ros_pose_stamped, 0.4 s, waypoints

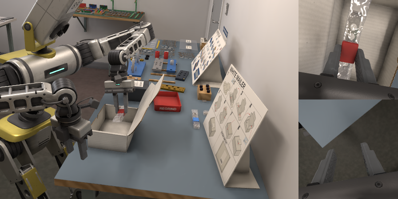R 408 -226 139, 1 18 -98, 100 -3 0, 44. L 336 116 113, 24 -17 -96, -92 -35 -17, 25. Base. Camera 936 -789 677, -42 80 -43, 87 49 7
right_pose: {position: {x: 0.4080, y: -0.2257, z: 0.1388}, orientation: {x: -0.716, y: -0.692, z: -0.064, w: 0.062}}
right_gripper: {position: 0.0441}
left_pose: {position: {x: 0.3359, y: 0.1156, z: 0.1134}, orientation: {x: -0.809, y: 0.568, z: -0.149, w: 0.001}}
left_gripper: {position: 0.0252}
base: {forward: 0.0000, left: 0.0000, turn_left: 0.000}

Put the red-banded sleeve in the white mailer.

right_pose: {position: {x: 0.4081, y: -0.2256, z: 0.1387}, orientation: {x: -0.716, y: -0.692, z: -0.064, w: 0.062}}
left_pose: {position: {x: 0.3457, y: 0.1200, z: 0.0553}, orientation: {x: -0.809, y: 0.569, z: -0.149, w: 0.001}}
left_gripper: {position: 0.0193}
base: {forward: -0.0002, left: -0.0001, turn_left: 0.000}
